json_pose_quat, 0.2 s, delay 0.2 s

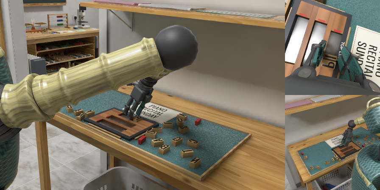R 687 -119 58, -5 43 -90, 100 10 -1, 47. Camera -206 -1054 601, 67 66 -34, 71 -70 4
{"arm": {"position": [0.687, -0.119, 0.058], "rotation": [0.167, -0.656, -0.721, -0.148], "gripper": 0.047}}

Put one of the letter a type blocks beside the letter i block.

{"arm": {"position": [0.711, -0.134, 0.086], "rotation": [0.139, -0.597, -0.783, -0.103], "gripper": 0.054}}
